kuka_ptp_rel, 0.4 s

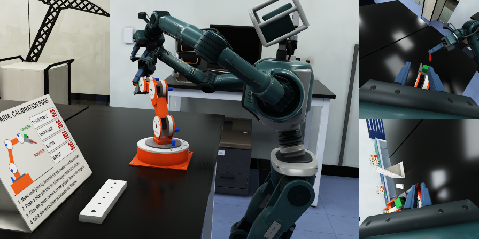R joints 74 28 -35 64 -93 86 30, 637 -149 235, 29 71 -64, 8 -68 -73, 11. L joints 126 27 -101 78 -61 54 0, 583 20 378, 49 -57 -67, -77 -64 -3, 44. Torso joints 421. Base. Camera 198 1745 546, 12 -96 -24, -99 -13 4

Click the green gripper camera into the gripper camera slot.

R: PTP_REL {A1 2.42, A2 -3.31, A3 0.72, A4 -9.53, A5 3.90, A6 3.21, A7 8.90}
R: GRIP(0.4)
